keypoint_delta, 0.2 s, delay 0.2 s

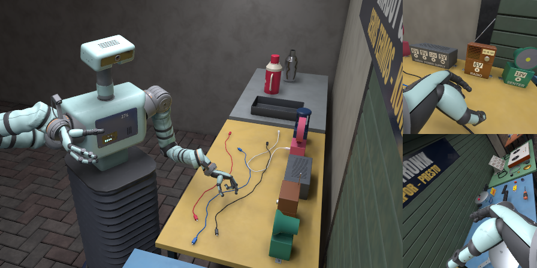R -279 503 836, 99 12 4, 1 27 -96, 81, tips 13 -10 103, 18 89 104, 3 90 105. L 123 953 1191, 21 61 -77, -96 -1 -27, 31, tips 12 -10 104, 13 -69 105, 6 -36 62. Base. Camera 1033, 0 49 87, 100 -1 0

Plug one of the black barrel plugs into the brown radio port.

R500500500 L467526422458501504470500485t500500500i500501500m500500500 B500500500
